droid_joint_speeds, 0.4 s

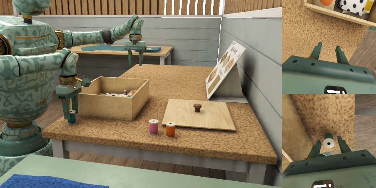R joints 98 56 -88 122 119 -109 100, 453 -235 841, 1 -1 -100, 1 -100 1, 54. L joints 105 41 -74 86 140 -135 6, 582 249 962, 0 0 -100, -100 0 0, 46. Torso joints 202. Base. Camera 945 -1075 1202, -23 93 -29, 97 24 0

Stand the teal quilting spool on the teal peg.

[-0.04, 0.00, -0.01, -0.01, -0.06, 0.03, -0.02, 0.51, 0.00, 0.00, 0.00, 0.00, 0.00, 0.00, 0.00, 0.59, 0.000, 0.000, 0.000, 0.000]
